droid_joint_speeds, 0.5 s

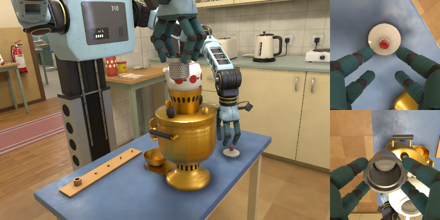R joints 107 28 -98 72 -76 95 43, 557 -153 403, 0 0 -100, -100 -1 0, 42, tips 19 -29 130, 19 29 131, -19 30 131, -19 -29 131. L joints 67 22 -95 61 -103 67 3, 537 143 67, 0 0 -100, 77 -64 0, 28, tips 19 22 131, 19 -23 131, -19 -22 131, -19 22 131. Torso joints 731. Base. Camera 910 -619 476, -62 72 -33, 77 64 -6

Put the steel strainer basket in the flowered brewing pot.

[0.13, -0.24, 0.06, 0.19, 0.16, 0.01, 0.45, 0.76, 0.000, 0.000, 0.000, 0.000, 0.000, 0.000, 0.000, 0.000, 0.000, 0.000, 0.000, 0.000, 0.00, -0.01, 0.00, -0.01, 0.00, 0.00, 0.00, 0.75, 0.000, 0.000, 0.000, 0.000, 0.000, 0.000, 0.000, 0.000, 0.000, 0.000, 0.000, 0.000, 0.001, 0.000, 0.000, 0.000]
